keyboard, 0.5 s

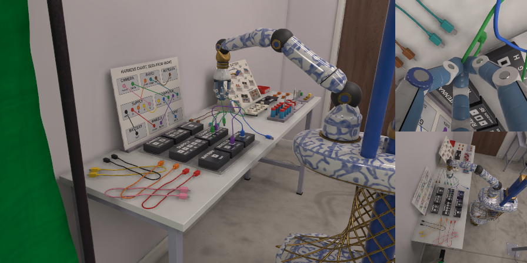R 125 407 1623, 0 100 0, -3 0 -100, 0, tips 0 -4 148, 6 5 148, -6 3 148. Base. Camera 1375, 0 34 94, 100 0 0

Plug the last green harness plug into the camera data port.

> z39
